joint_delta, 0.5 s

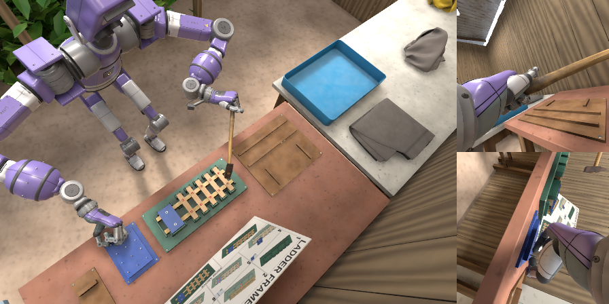R joints 131 83 -119 109 -11 -28 29, 603 -436 823, 69 -60 -40, 66 75 0, 5, tips 18 32 106, 18 61 108, 7 44 74, -10 40 66. L joints 109 52 -93 128 -14 -100 116, 596 216 893, 78 13 -62, -49 -50 -72, 0, tips 63 -97 79, 22 -37 62, 5 -41 52, -12 -41 47. Torso joints 274. Base. Camera 890 -285 1770, -23 36 -90, 74 67 8

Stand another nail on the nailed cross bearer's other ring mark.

R500501500501500500499495t500505500i501491500m500500500r500500499 L498501502502498500509500t501501501i500498497m500496500r500499499
